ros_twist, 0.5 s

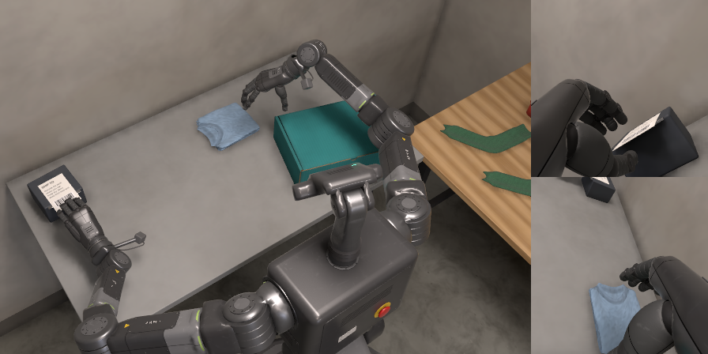R 611 -240 193, 0 13 -99, 54 83 11, 96, tips 15 -12 123, 21 105 124, 4 106 125, -13 107 121, -28 103 103. L 656 361 88, 85 6 -52, -52 -4 -86, 33, tips 15 -23 124, 21 -71 125, 4 -71 125, -12 -72 122, -28 -74 109. Base. Camera -410 539 1560, 47 -37 -80, -58 -82 3

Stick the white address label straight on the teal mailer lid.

right_twist: {linear: {x: 0.000, y: 0.000, z: 0.000}, angular: {x: 0.00, y: 0.00, z: 0.00}}
right_gripper: {position: 0.096}
right_thumb: {thumb_x: 0.000, thumb_y: 0.000, thumb_z: 0.000}
right_index: {index_x: 0.000, index_y: 0.000, index_z: 0.000}
right_middle: {middle_x: 0.000, middle_y: 0.000, middle_z: 0.000}
right_ring: {ring_x: 0.000, ring_y: 0.000, ring_z: 0.000}
right_little: {little_x: 0.000, little_y: 0.000, little_z: 0.000}
left_twist: {linear: {x: 0.074, y: 0.006, z: -0.015}, angular: {x: 0.00, y: -0.07, z: -0.01}}
left_gripper: {position: 0.033}
left_thumb: {thumb_x: 0.000, thumb_y: 0.000, thumb_z: 0.000}
left_index: {index_x: 0.000, index_y: 0.000, index_z: 0.000}
left_middle: {middle_x: 0.000, middle_y: 0.000, middle_z: 0.000}
left_ring: {ring_x: 0.000, ring_y: 0.000, ring_z: 0.000}
left_little: {little_x: 0.000, little_y: 0.000, little_z: 0.000}
cmd_vel: {linear: {x: 0.000, y: 0.000}, angular: {z: 0.000}}
